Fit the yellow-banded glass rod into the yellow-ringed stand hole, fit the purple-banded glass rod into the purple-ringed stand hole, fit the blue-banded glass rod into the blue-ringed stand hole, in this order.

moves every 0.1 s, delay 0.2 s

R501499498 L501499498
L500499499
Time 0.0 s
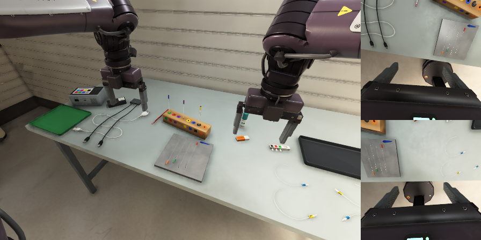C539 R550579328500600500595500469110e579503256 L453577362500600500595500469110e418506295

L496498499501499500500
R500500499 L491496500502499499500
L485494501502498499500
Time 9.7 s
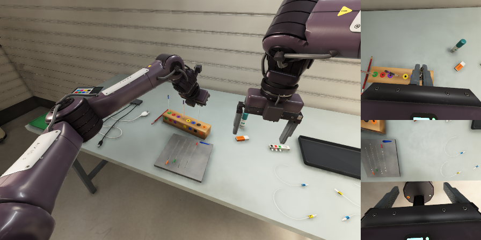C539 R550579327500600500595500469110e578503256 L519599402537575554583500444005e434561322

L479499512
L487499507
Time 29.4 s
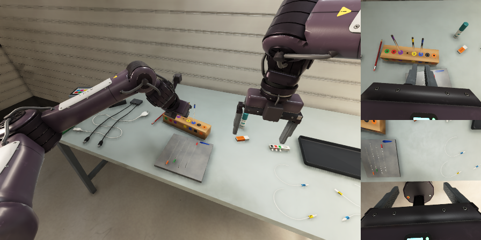C539 R550580328500600500595500469110e579503256 L502601384537575555583500444018e411564315

done
